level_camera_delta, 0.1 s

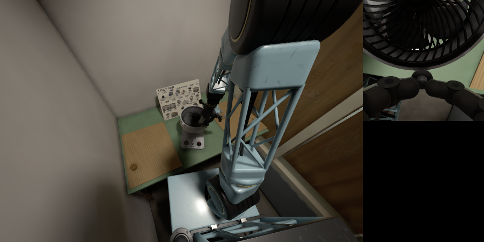R 179 670 514, 2 100 1, 84 -3 55, 6, tips 0 -18 158, 30 96 176, 0 12 161, -30 95 176. Base. Camera 1700, 0 78 62, 100 0 0

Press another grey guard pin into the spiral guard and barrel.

R500502500500500500494t500508496i500500500m500488493r500500500 B500500500
